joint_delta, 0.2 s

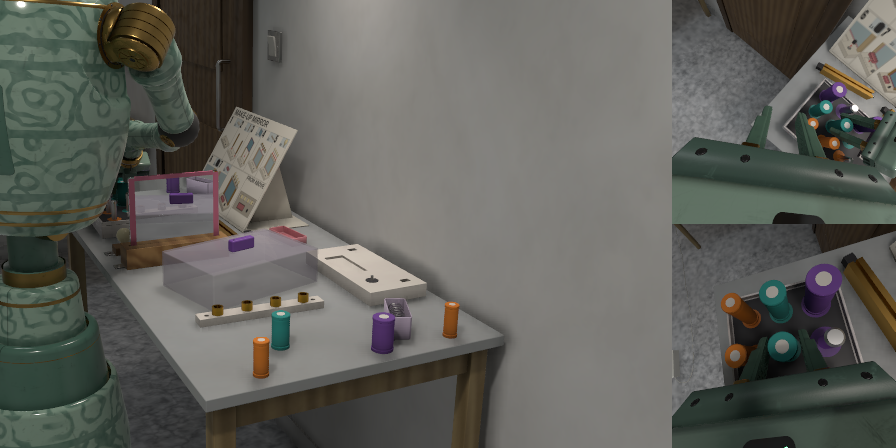R joints 51 -5 -73 56 45 -52 -148, 537 126 81, 43 42 -80, 70 -71 0, 40. L joints 96 59 -121 106 52 -38 -107, 544 293 203, 60 -17 -78, -25 -97 1, 34. Torso joints 383. Base. Camera -1317 -1070 634, 91 29 -28, 31 -95 3

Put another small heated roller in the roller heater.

R500501501504501496502508 B500500500
